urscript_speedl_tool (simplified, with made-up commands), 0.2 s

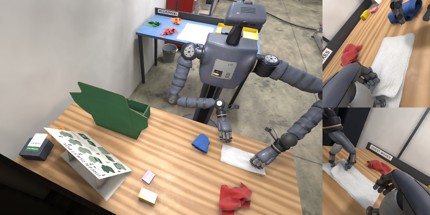R 443 895 510, 21 90 -38, -7 -37 -92, 40, tips 15 19 124, 21 75 125, 4 75 125, -12 75 122, -28 77 109. L 599 940 384, 0 100 0, 89 0 46, 37, tips 15 -21 124, 21 -73 126, 4 -73 126, -12 -72 122, -27 -76 109. Base. Camera 962, 2 76 65, 100 -2 0

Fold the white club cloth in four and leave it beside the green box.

right: speedl(in_tool([0.000, 0.000, 0.000, 0.00, 0.00, 0.00]), a=5)
right: rq_move(148)
right: set_thumb([0.000, 0.000, 0.000])
right: set_index([0.000, 0.000, 0.000])
right: set_middle([0.000, 0.000, 0.000])
right: set_ring([0.000, 0.000, 0.000])
right: set_little([0.000, 0.000, 0.000])
left: speedl(in_tool([0.000, 0.000, 0.000, 0.00, 0.00, 0.00]), a=5)
left: rq_move(179)
left: set_thumb([0.000, -0.011, 0.000])
left: set_index([0.000, 0.027, -0.001])
left: set_middle([-0.001, 0.022, 0.001])
left: set_ring([0.000, 0.016, 0.000])
left: set_little([0.000, 0.013, 0.000])
set_base([0.000, 0.000, 0.00])
